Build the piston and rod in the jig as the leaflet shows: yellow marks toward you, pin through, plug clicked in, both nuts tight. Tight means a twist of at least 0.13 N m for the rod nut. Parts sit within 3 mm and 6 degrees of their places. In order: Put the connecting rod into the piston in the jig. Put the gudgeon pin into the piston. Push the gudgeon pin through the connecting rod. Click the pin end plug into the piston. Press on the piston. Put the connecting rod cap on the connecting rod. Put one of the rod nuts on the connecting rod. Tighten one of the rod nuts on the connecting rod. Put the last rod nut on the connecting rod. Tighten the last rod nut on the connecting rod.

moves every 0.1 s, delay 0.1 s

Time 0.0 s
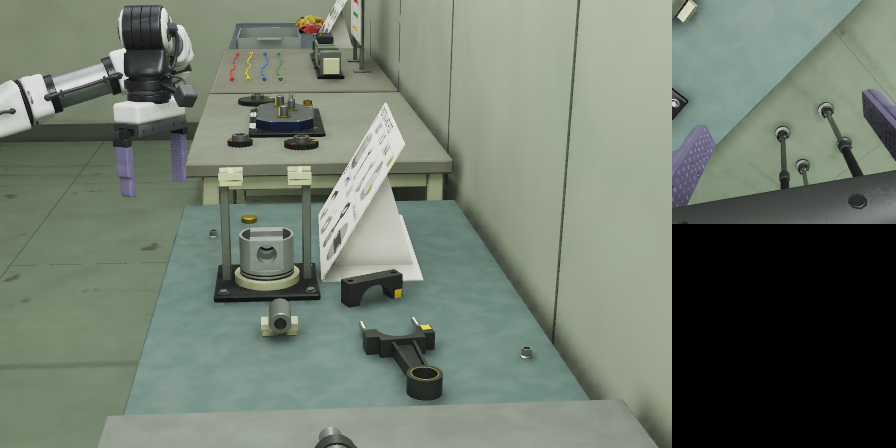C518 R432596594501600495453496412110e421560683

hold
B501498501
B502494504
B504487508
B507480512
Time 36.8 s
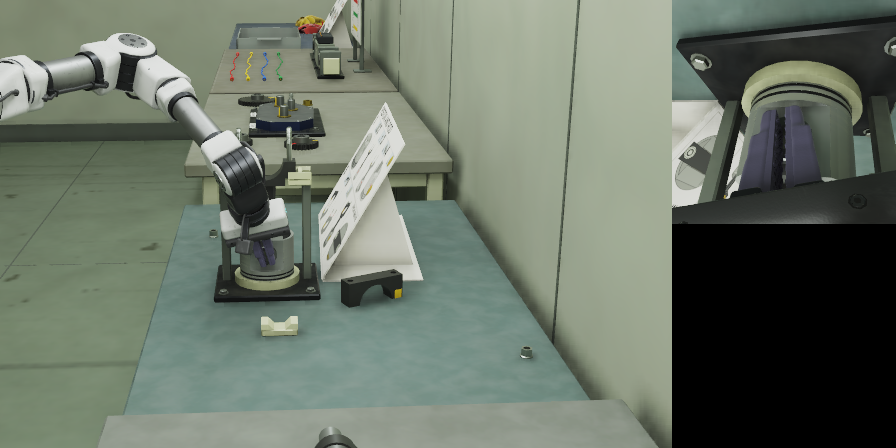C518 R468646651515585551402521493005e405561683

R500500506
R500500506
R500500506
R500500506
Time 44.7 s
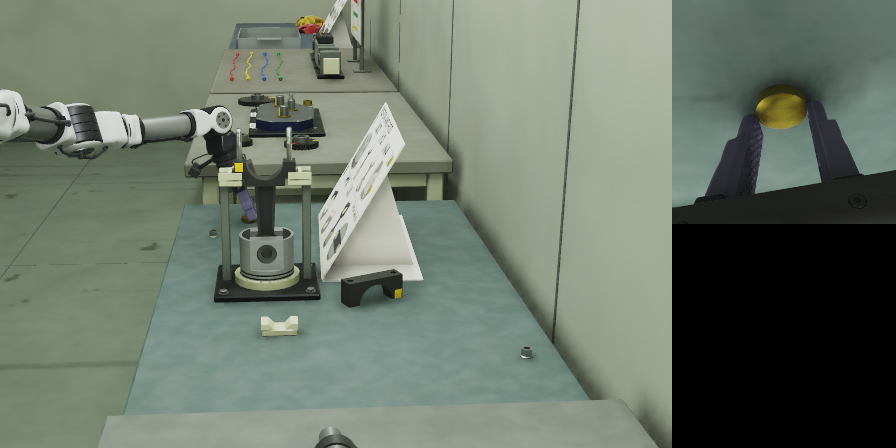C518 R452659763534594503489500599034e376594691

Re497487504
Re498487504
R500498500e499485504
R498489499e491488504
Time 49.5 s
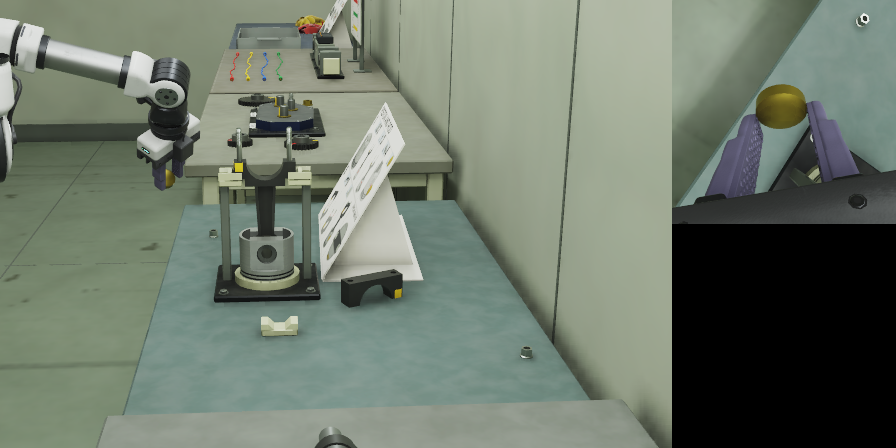C518 R423613668486585551560466572034e347541614

B502493500
hold
hold
hold
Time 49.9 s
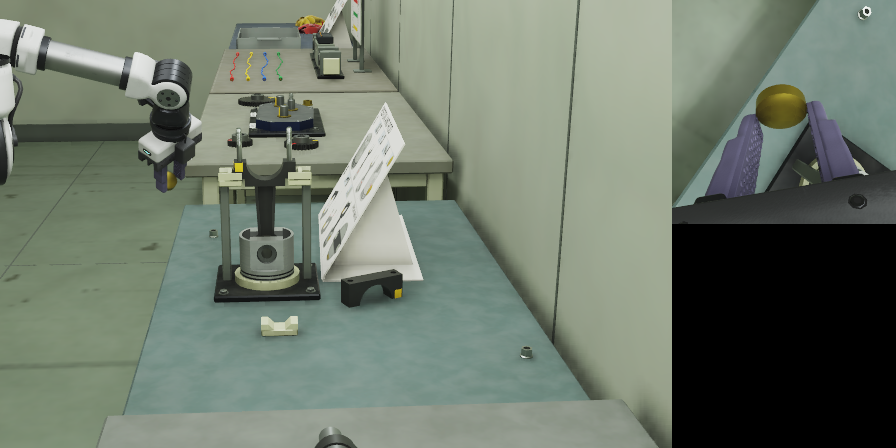C518 R424614666486585551560466572034e348541613

hold
hold
R508506490501502501500
R518514480504505503500
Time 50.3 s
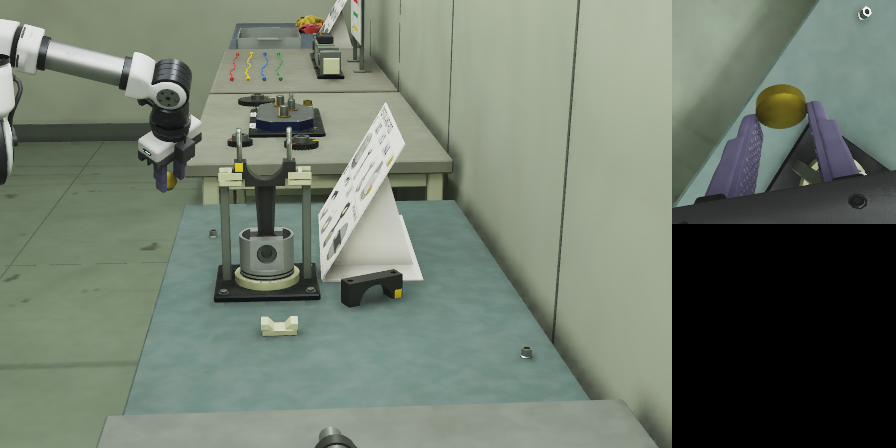C518 R424614666486585551560466572034e348541613

R527521471509511507500
R532524467513517512500
R536527465516520516500e546522520
R538528465517521518500e556529520
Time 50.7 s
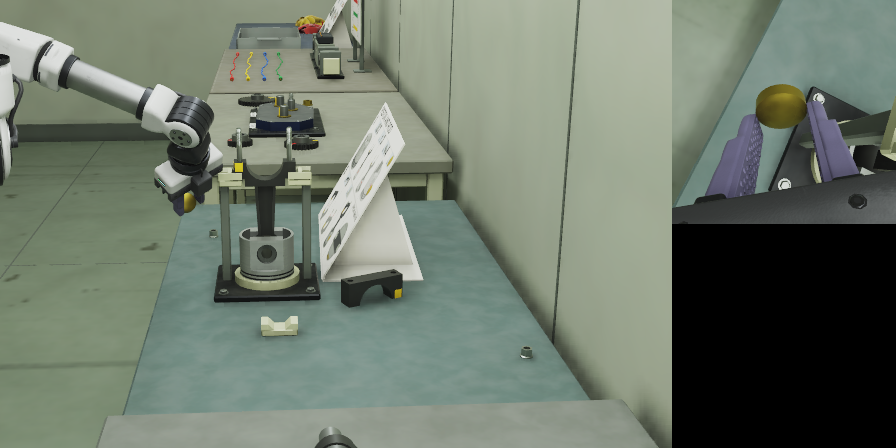C518 R435622654487575565577466555034e358542617

R541530467518520519500e570525516
R542529471518518519500e585518507
R543529480517515519500e588516499
R542527490516513519500
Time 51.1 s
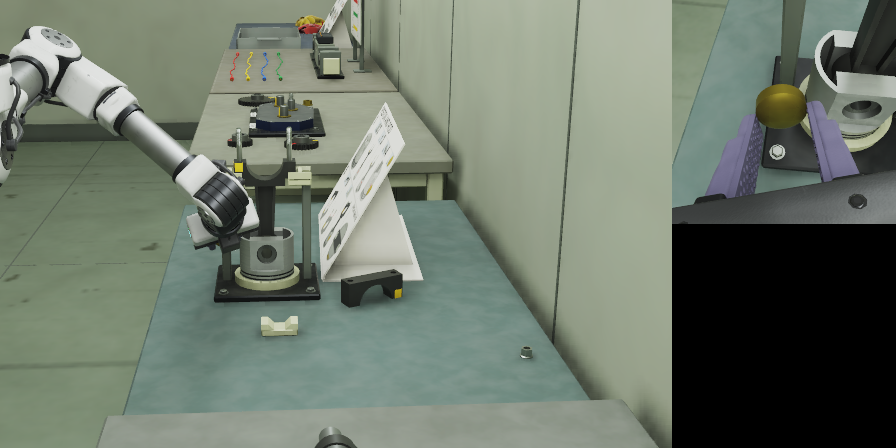C518 R452635641490553584595480524034e386552624

R536522500513510516500
R528517506509507512500
R520510513506504507500
R514507516503502504500
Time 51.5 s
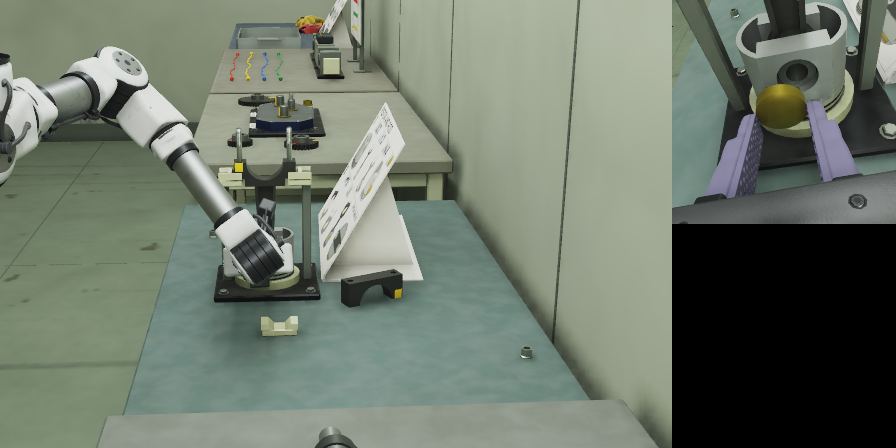C518 R466643642492536593600499509034e412560620

R507504515
R503501511
R500499506
hold
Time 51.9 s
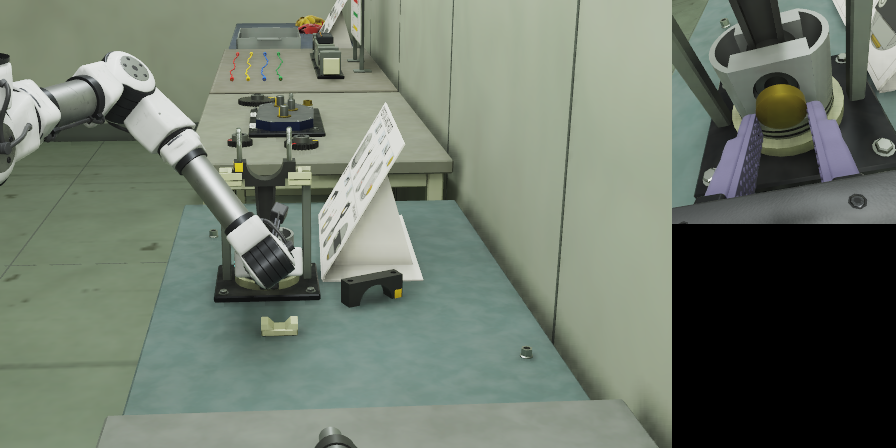C518 R469645648492534594600501508034e415561620

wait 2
R500500501
hold
R499501502
R498501503501501500500
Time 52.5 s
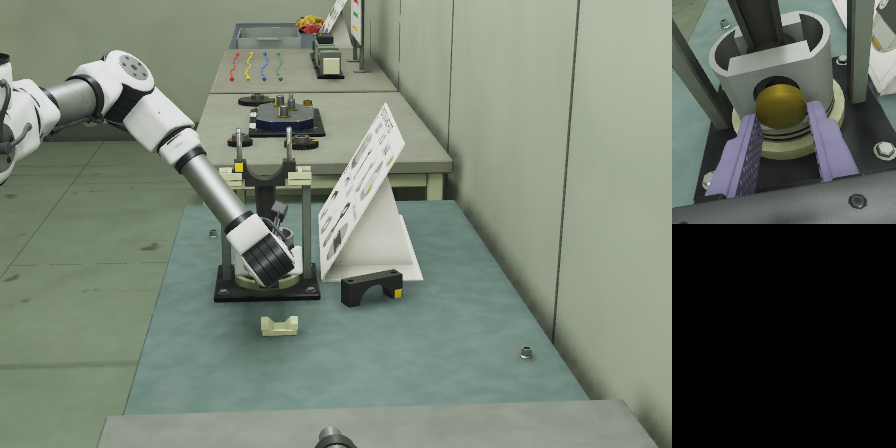C518 R469645648492534594600501508034e415561620

R498501505
R499501505
R499500504
R499500504
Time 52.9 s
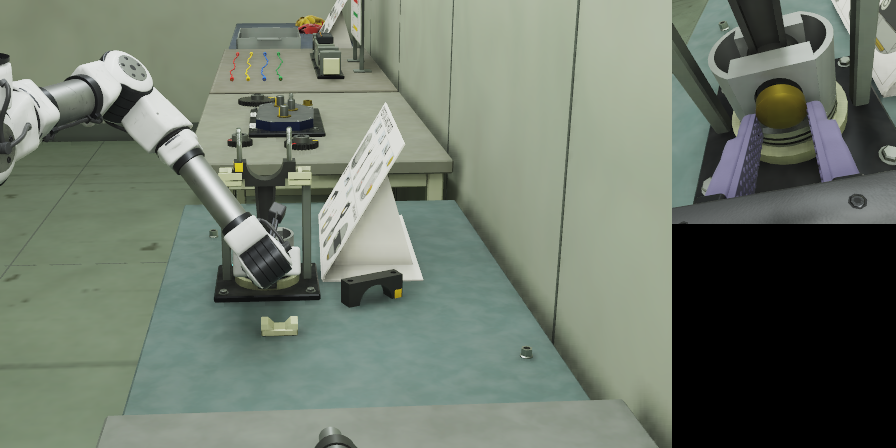C518 R468645650493534594600501507034e414561620

R499499505
R500500505
R500500506
R500500506
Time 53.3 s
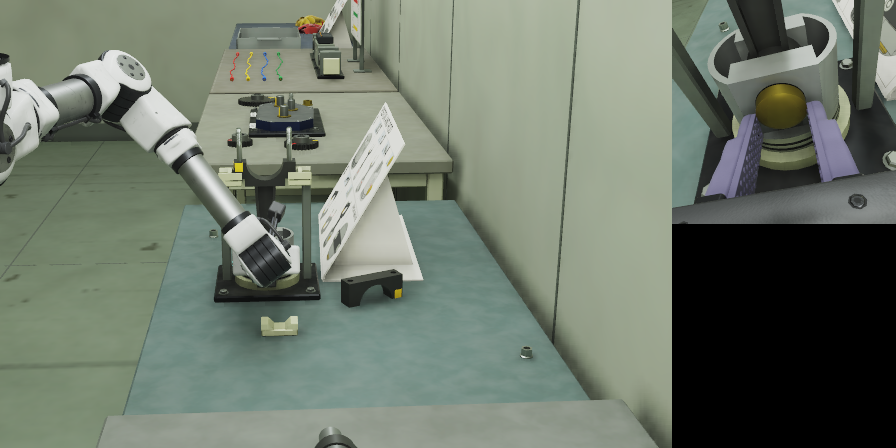C518 R468645651493534594600501507034e413561620

R500500508
R500500509
hold
R500500508
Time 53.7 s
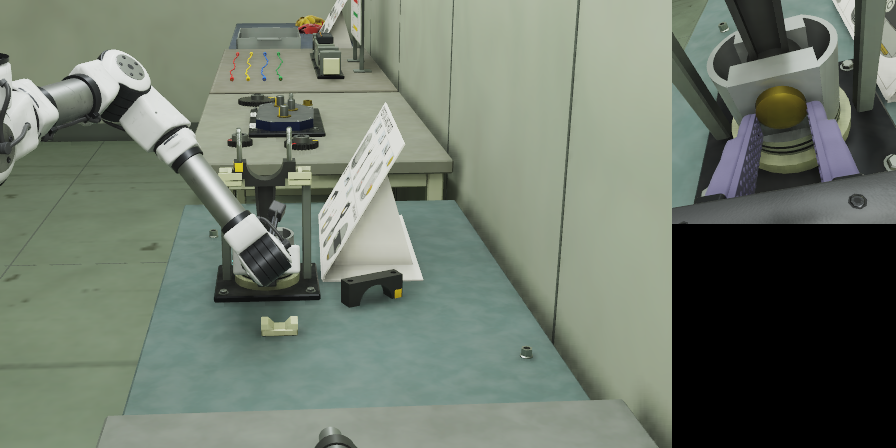C518 R468645652493534594600501507034e413561620

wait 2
R500500505
R500500504
R500500501
R500500499
R500500498
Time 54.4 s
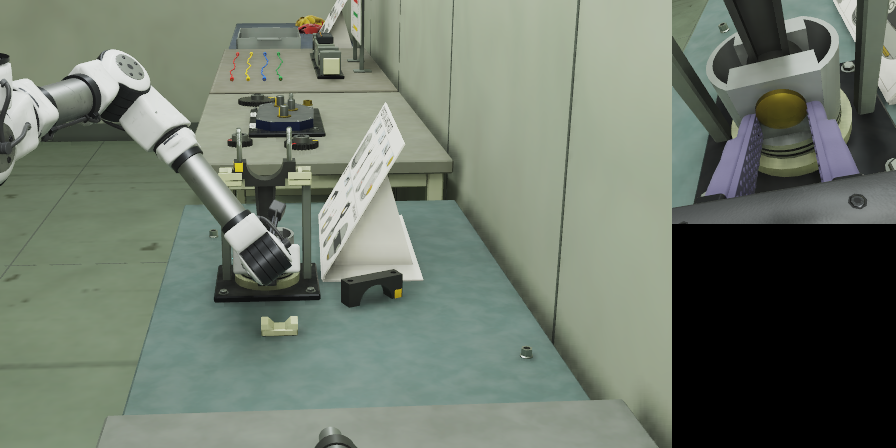C518 R468645653493534594600501507034e413561620

R500500497
hold
hold
R500500500
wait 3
R500500499500500500510
hold
hold
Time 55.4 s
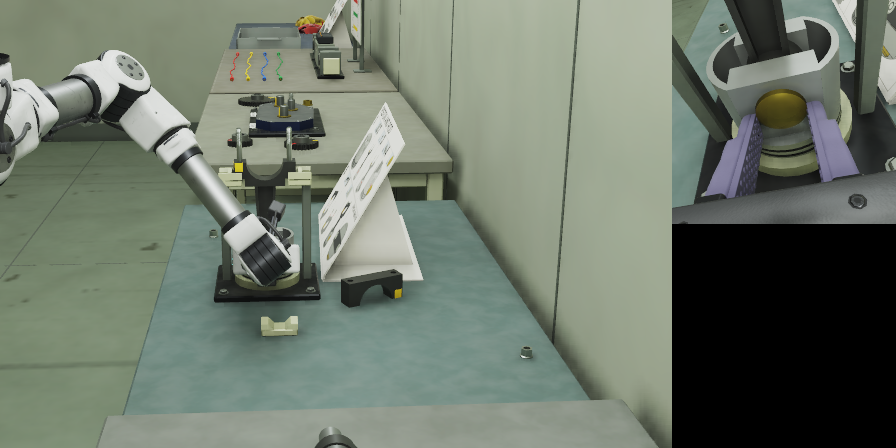C518 R468645653493533594600500507034e413561620

hold
hold
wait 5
R500500501
hold
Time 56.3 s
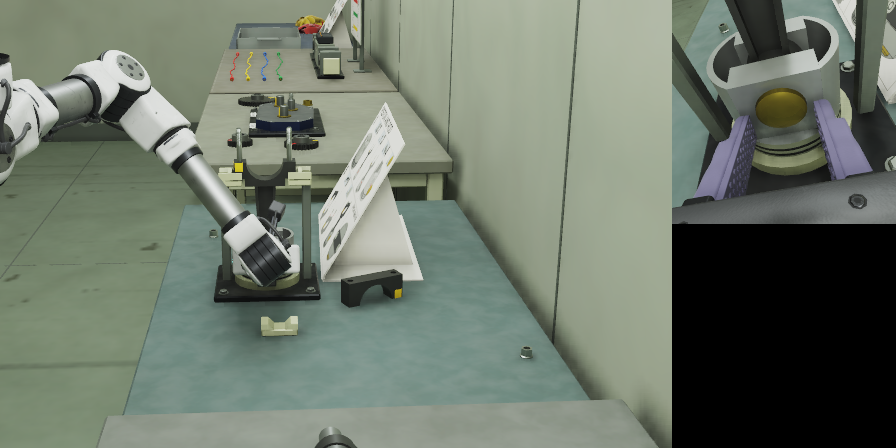C518 R468645652493533594600500507044e413561620

hold
hold
R504498484
R509497469498501500500
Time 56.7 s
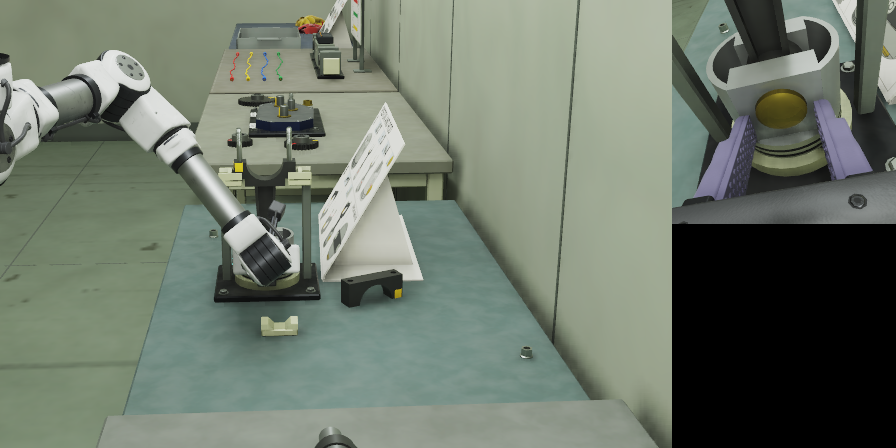C518 R468645652493533594600501507044e413561620

R517495464492504505500
R523492470485508510500
R528490478480512513500
R529490485478515514503
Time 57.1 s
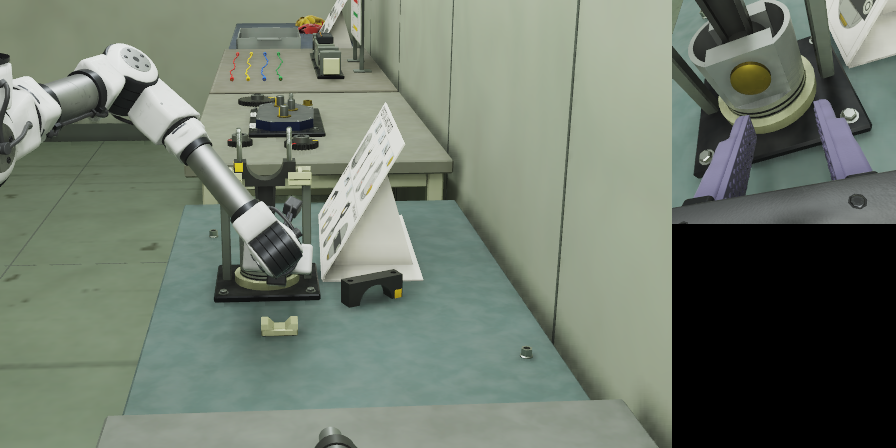C518 R476643639497546589600510499044e417559619

R530491492477517514500
R532491497478518513505
R532491502478519512500
R531492505478521510508
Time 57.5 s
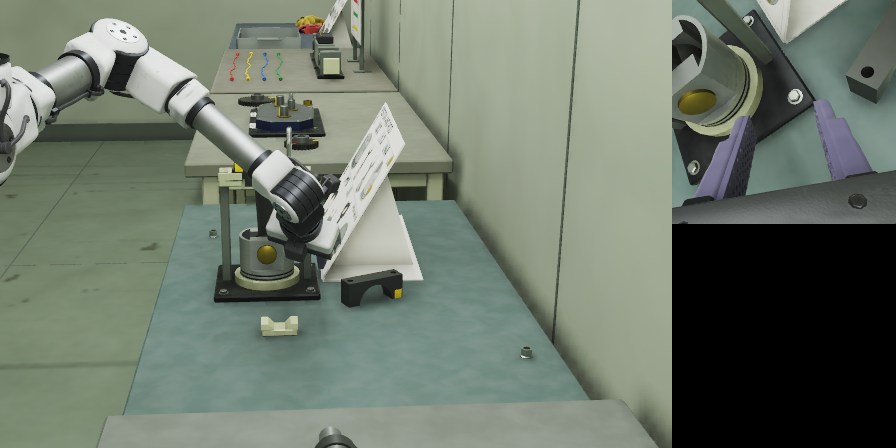C518 R490639636505575566591525466044e413547618

R530493508479522508500
R529495509480522507500
R528498510481522506500
R527501510482522504500
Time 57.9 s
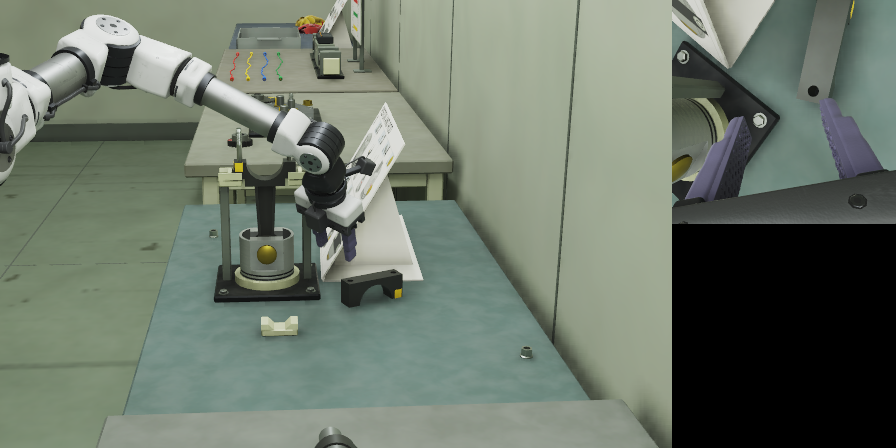C518 R501637639512590542575520437052e411547619

R524505510484521503500
R521509509485520501500
R516512507489516500500
R512513506493511500500
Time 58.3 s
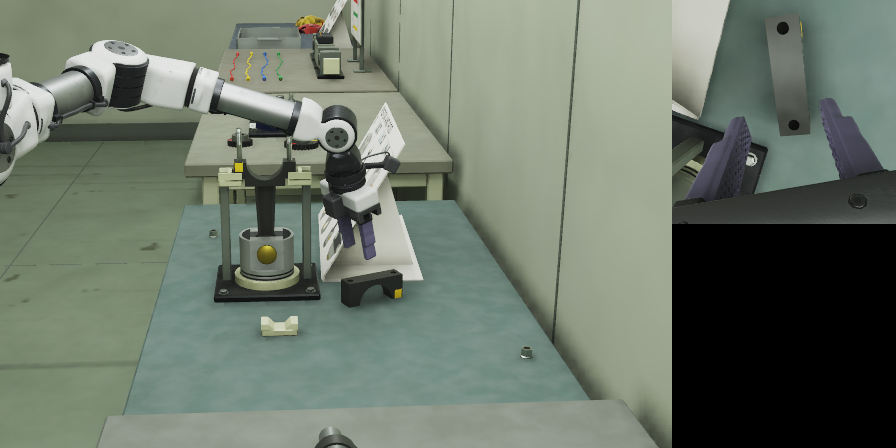C518 R510639643517597516553504416052e414556619

R507512503496506500500
R504509502
R502505501
hold
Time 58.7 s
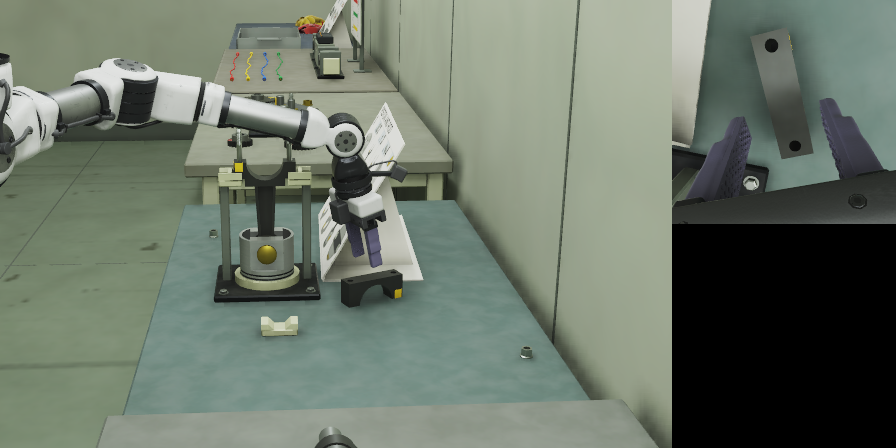C518 R513643645518598510547500412052e418563619

hold
hold
R500503500
R501508501
R503514501
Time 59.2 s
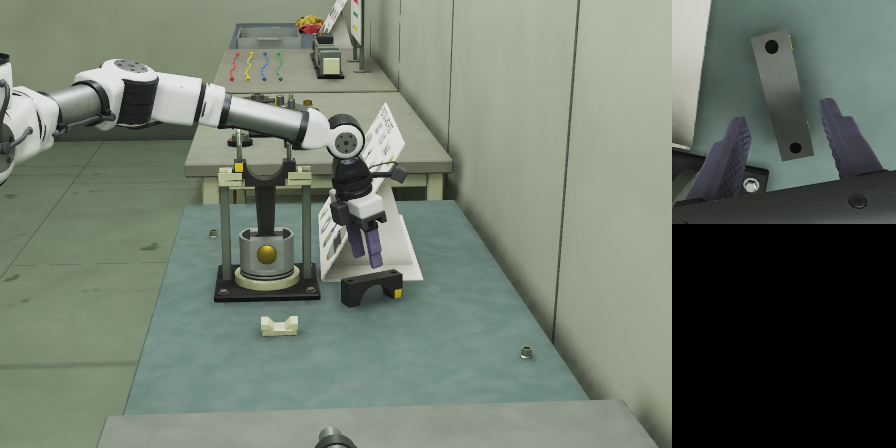C518 R513644645518598510547500412052e418564618

R504519502
R504522502
R504521502
R503516502
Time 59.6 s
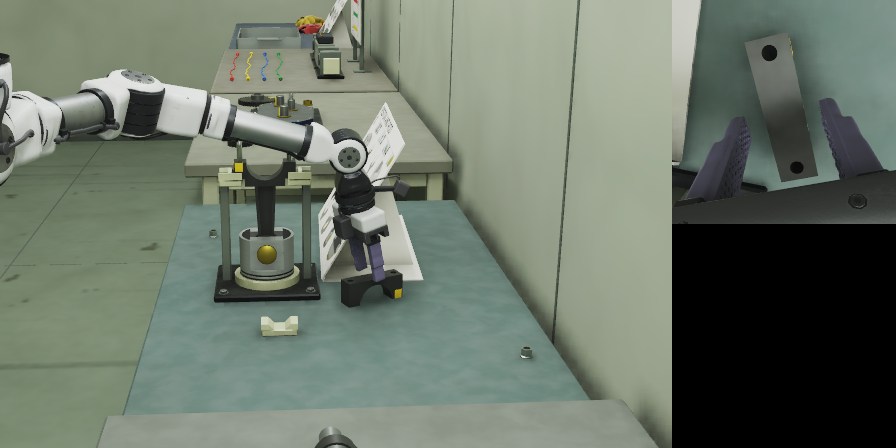C518 R515652645518598510547500412052e421570617

R502511502
R501505501
hold
hold
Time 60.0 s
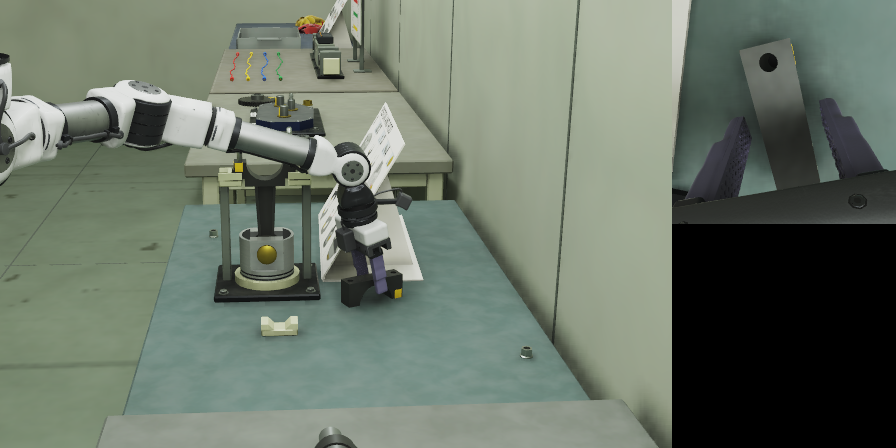C518 R516656646518598510547500412052e422571616

R500500500500500500460
R500500500500500501460
R500500499500500501460
hold
R500500500500500500460
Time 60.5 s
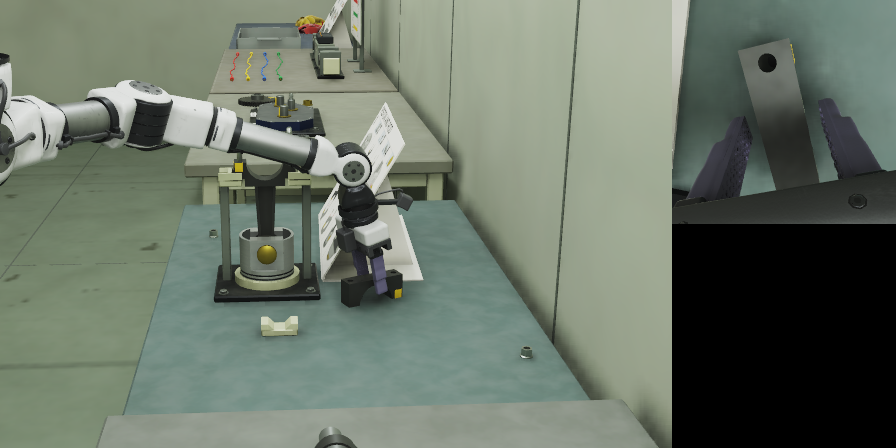C518 R516656646518598510547501412044e423571616

R500500501500500499470
hold
hold
R500500500500500500500
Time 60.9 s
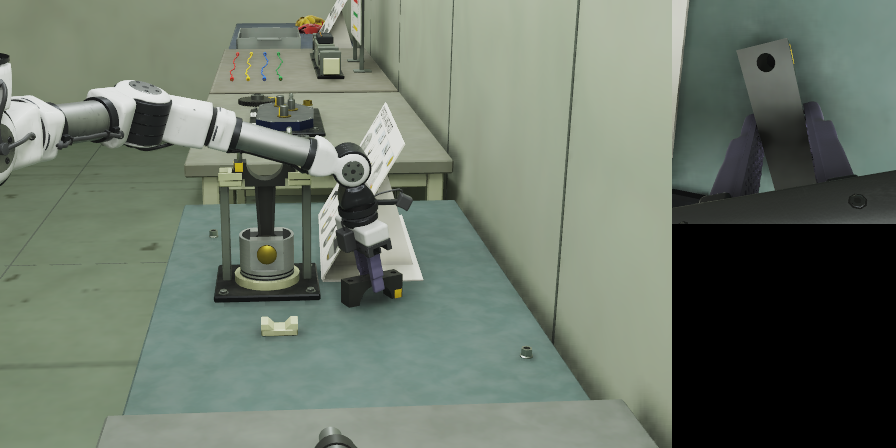C518 R516656646518598510547500412030e423571616

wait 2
R498485500
R496469499500498500500
R492452498498491500500
R488445495496483500500
R486446495494472501500
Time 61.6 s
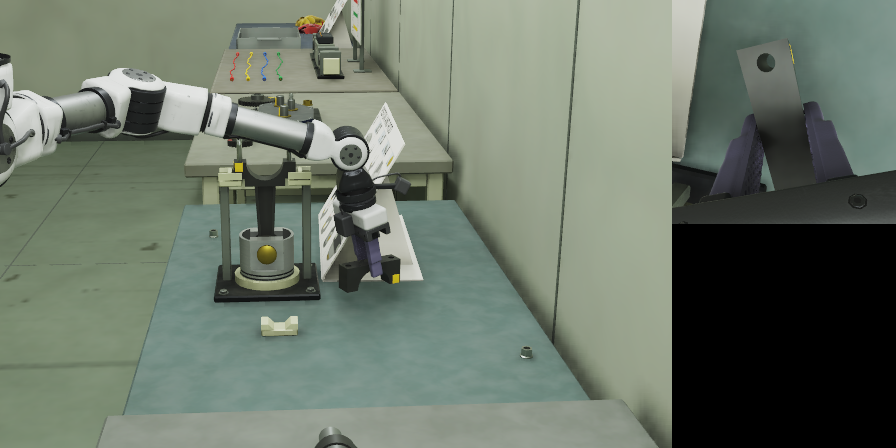C518 R514646645517598510551500414030e420565618

R485451495493464502500
R485456495493460503500
R484456495494459503500
R483456495495459503500
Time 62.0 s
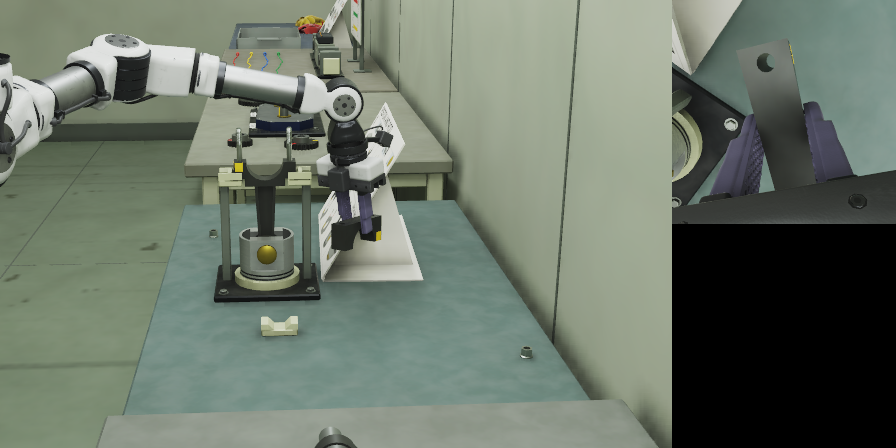C518 R507625643509599507588495453030e415549618

R481456496496459503500
R480457496496459503500
R479457497497459503500
R477458498498459504500e489476495
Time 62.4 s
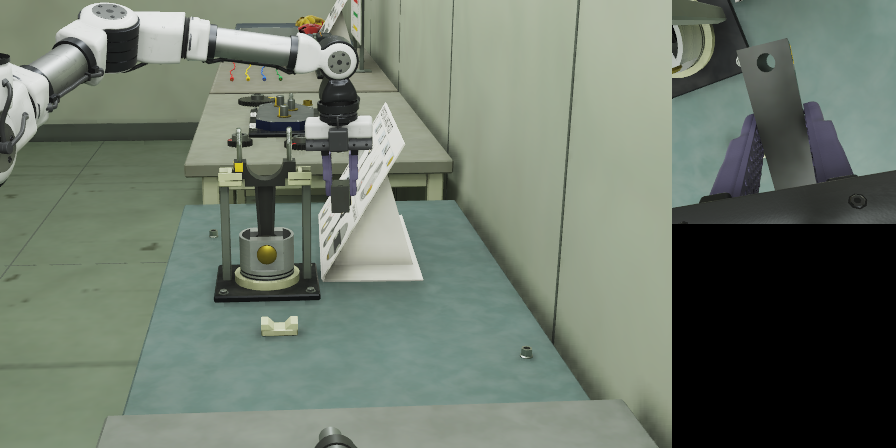C518 R500610642502600505600498503030e412541617

R476458499499459504500e486485498
R474460500500458504500e485494502
R472462502501458505500
R470464503501459505500
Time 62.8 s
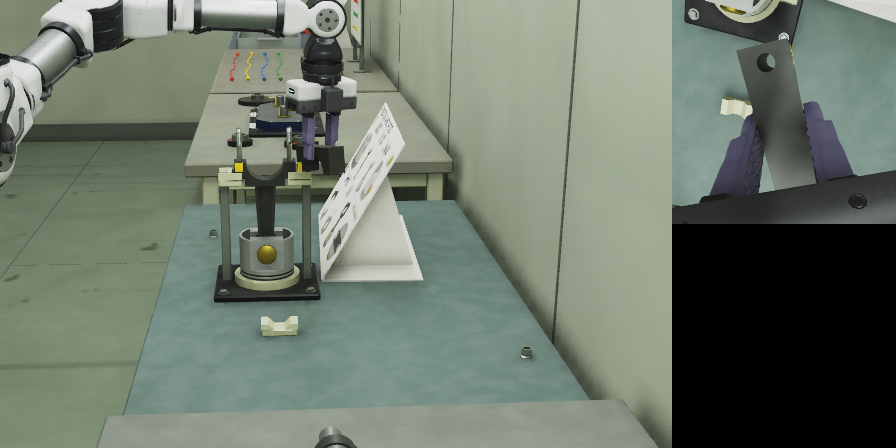C518 R491594641494600503581503558030e407534616

R469464504502459505500e485485497
R467466507503459505500e484497502
R468470512504460505500e486502504
R471478517504466505500e490500502
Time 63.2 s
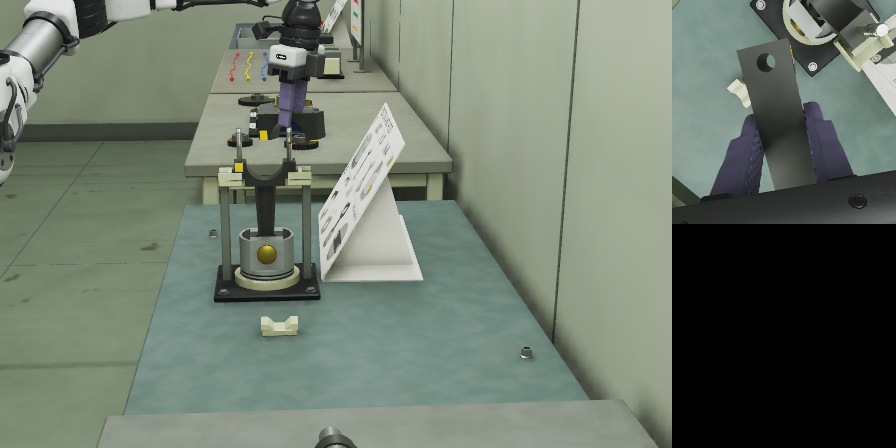C518 R478580643486599501535504593030e400529616

R476485519503473504500e494500501
R483495520502483503500e497501500
R488501520501490502500
R494504515
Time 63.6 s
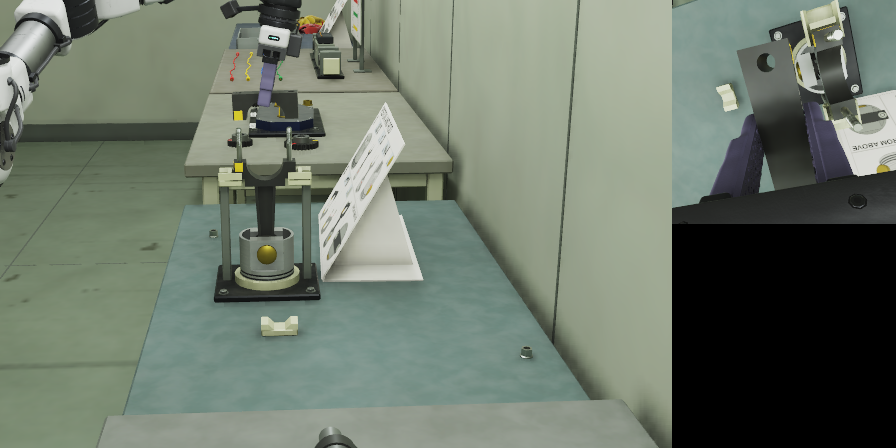C518 R468574650481598498497501600030e397530616

R498503509
R500501504501500500500
hold
hold
